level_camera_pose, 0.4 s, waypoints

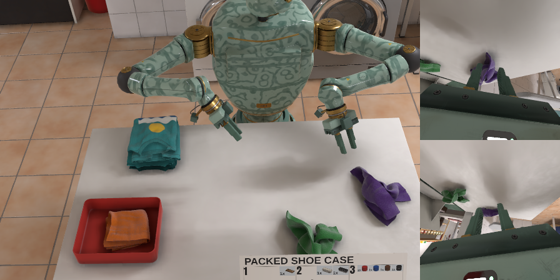R -4 1273 1297, 59 75 -30, 4 34 94, 32. L 372 1366 1296, 28 84 -47, 87 -1 50, 33. Base. Camera 1455, -5 71 71, 100 8 0
R499818574559575470504534594032 L593841574528584453587499550033 B500500500

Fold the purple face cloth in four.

R505819582569562463539511591032 L595847572537577448581500558033
